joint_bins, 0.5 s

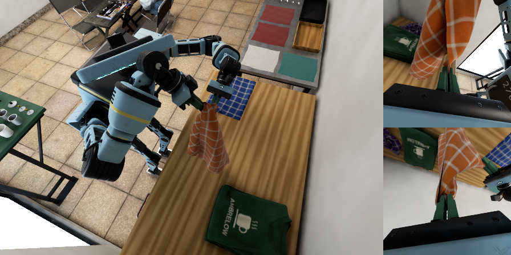R joints 147 32 -70 96 92 -101 -150, 495 -130 1350, 61 15 -78, -50 83 -24, 5. L joints 107 36 -66 100 123 -59 -27, 484 6 1151, -9 -87 -48, -99 0 17, 2. Torso joints 434. Base. Camera 630 -474 1852, -24 45 -86, 92 39 -5

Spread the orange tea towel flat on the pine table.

129 124 125 134 130 121 166 9 166 144 118 143 107 99 134 2 128 128 128 128
